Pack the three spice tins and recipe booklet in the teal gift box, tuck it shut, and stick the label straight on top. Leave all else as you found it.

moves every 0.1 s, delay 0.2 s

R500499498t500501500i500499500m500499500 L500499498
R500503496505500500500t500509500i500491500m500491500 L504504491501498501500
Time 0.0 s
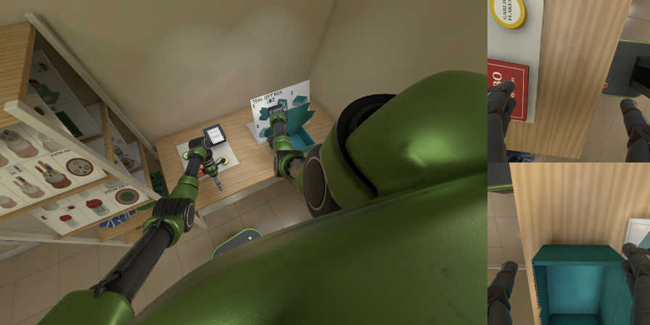C562 R551719390500600500448500586126t500425646i512574647m488574647e542641321 L460719341500600500551500414126t500575645i512426647m488426647e449634274

R499509493513500500500t500512500i500488500m500488500 L510511479503495502500
R498514477517499499500t500511500i500489500m500489500 L515518468505493503500
R497516456515499498500t500510499i500490499m500490499 L518520460505492503500
R495517439510498497500t500511500i500489500m500489500 L518519458505493503500
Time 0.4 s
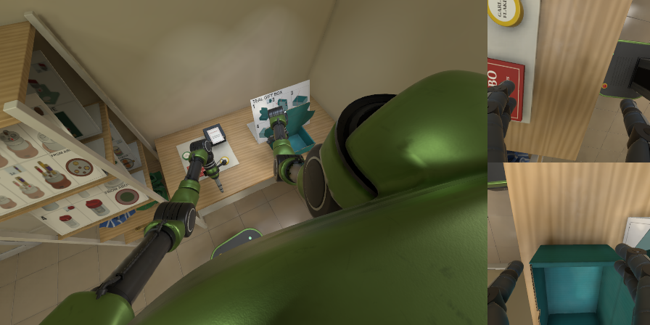C563 R551721389500600507448494585112t500435646i512564647m488564647e542643317 L462722337499600501554502416126t500575645i512426647m488426647e449636270

R493519431506499497500t500511500i500489500m500489500 L518517457504493502500
R492521431504499498500t500512500i500488500m500488500 L516513457504495501500
R491522431t500511500i500489500m500489500 L514507455503496501500
R490522431501499499500t500511500i500489500m500489500 L512501453
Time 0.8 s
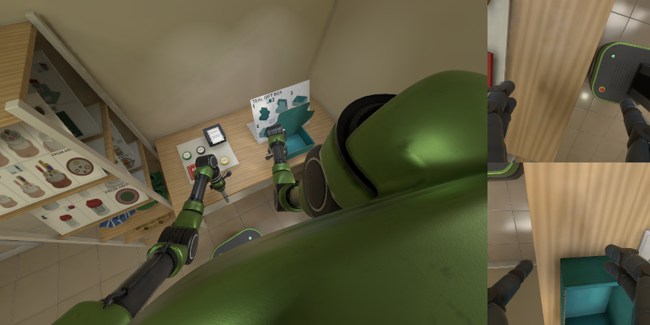C562 R549726374502598518447486583090t500446646i512553647m488553647e541653294 L467727327495600506560508420126t500575645i512426647m488426647e451646255

R490521430t500504500i500497500m500497500 L511496451
R490520429499500499500t500513498i500490499m500490499 L509493451
R490520430498500500500t500503500i500498500m500498500 L508491451
R490521430497500500500t500513498i500489499m500489499 L508490452500501500500
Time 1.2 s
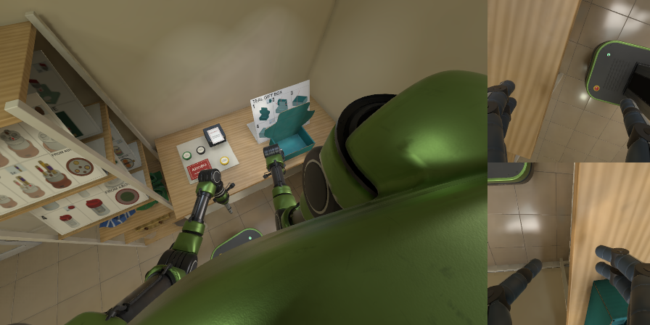C562 R546735349504598520446485583066t500458646i512541647m488541647e542655271 L472728310494599508563510423126t500575645i512426647m488426647e451652237

R491522431497500501500t500497500i500501500m500501500 L507489452
R493524432496500501500t500497500 L508490452499502500500
R494525432495501501500t500494501 L508490452499502499500
R495527433494501501500 L509492451498503499500
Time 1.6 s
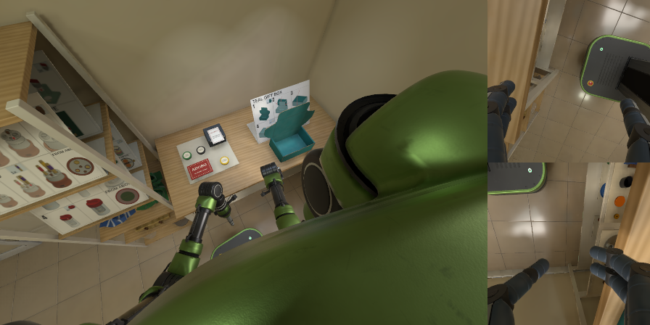C562 R543742327504598518446487583052t500465645i512535646m488535646e545653254 L475725295494599509562511422126t500575645i512426647m488426647e448655222

R496528433493501502500 L509494451498504499500
R497528434493501502500 L510496452498505498500
R497528435492501502500 L510498454497506498500
R497526439492501502500 L510500457497506498500
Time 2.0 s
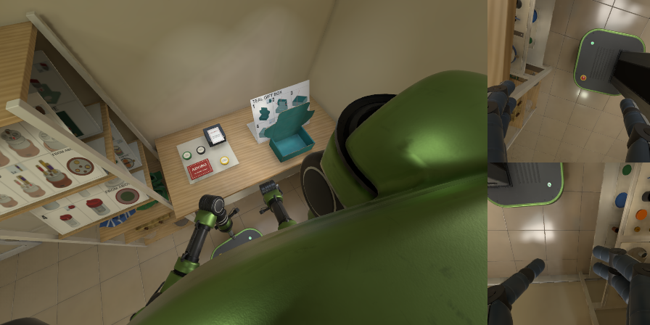C562 R541751305503599511447492584060t500461645i512538646m488538646e550650243 L478723279495600507559509420126t500575645i512426647m488426647e445655209

R498523445492501502500 L510502461497507498500
R498517459494501502500 L508502470497505498500
R499510476 L505501482498503498500
hold
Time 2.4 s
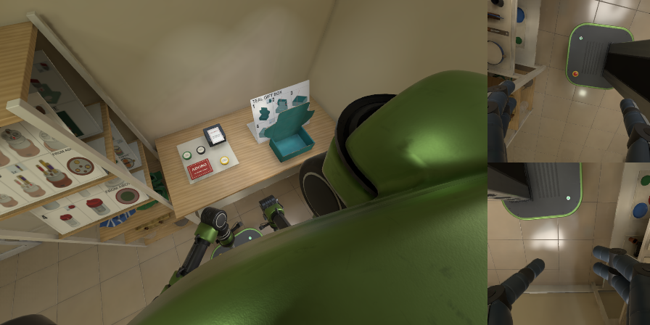C562 R540760285501600503448499585060t500461645i512538646m488538646e556648239 L481723265497600505553506416126t500575645i512426647m488426647e440653200

L500500498
hold
hold
B500499500
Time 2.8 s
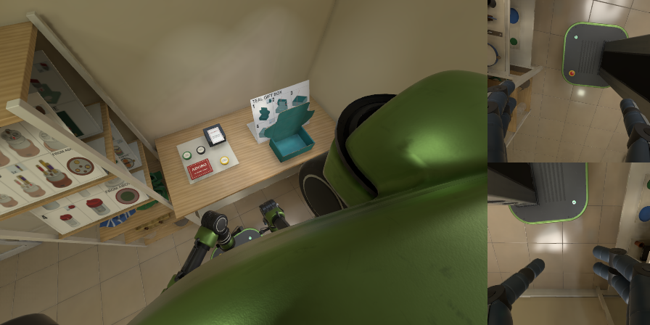C562 R540762281500600500448500586060t500461645i512538646m488538646e558647239 L482723262499600504552504415126t500575645i512426647m488426647e438653198

B502494499
B506486498
B510475496
B513465495
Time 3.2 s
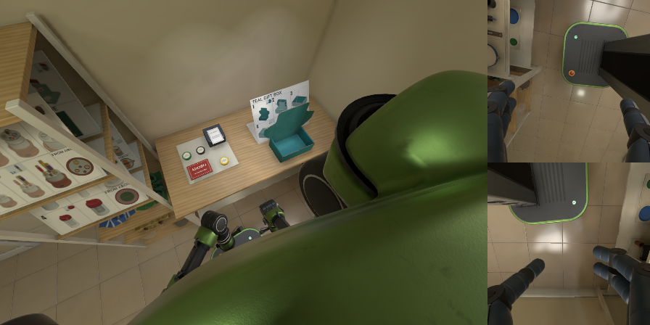C562 R540761282500600501448500586060t500461645i512538646m488538646e559647240 L483723262499600504552504415126t500575645i512426647m488426647e439653198

B516456493
B519449492
B521443492
B523439491
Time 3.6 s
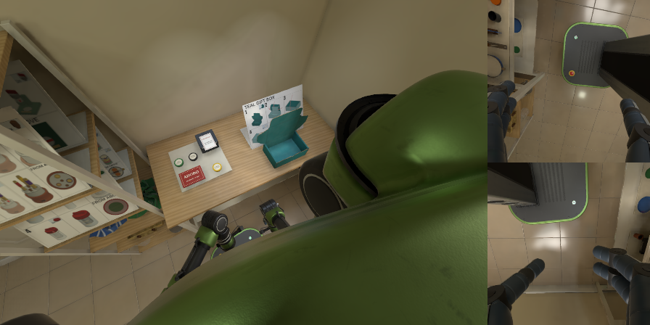C562 R541761282500600501448500586060t500461645i512538646m488538646e559647240 L483723263499600504552504415126t500575645i512426647m488426647e440653199

B524436490
B524434490
B524434490
B524437490
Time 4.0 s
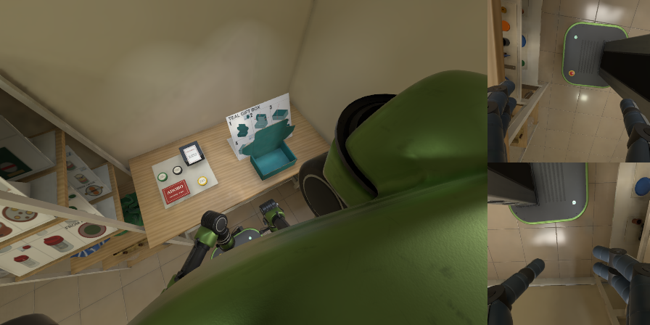C562 R540761281500600500448500586060t500461645i512538646m488538646e558647239 L482723262499600504552504415126t500575645i512426647m488426647e439653198

B523440491
B520445492
R499499498 B518451493
B515460494
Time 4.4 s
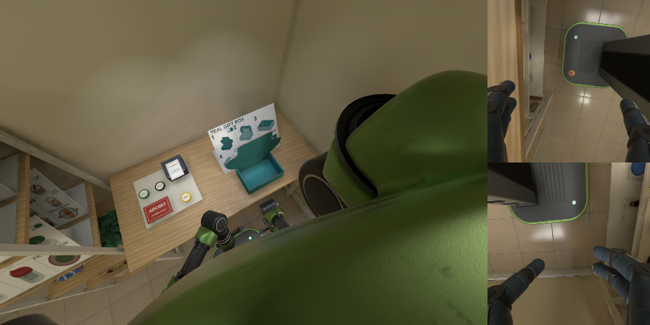C562 R539762280500600500448500586060t500461645i512538646m488538646e555647236 L482723262499600503552504415126t500575645i512426647m488426647e436653194

B512468495
B508478496
B505488498
hold
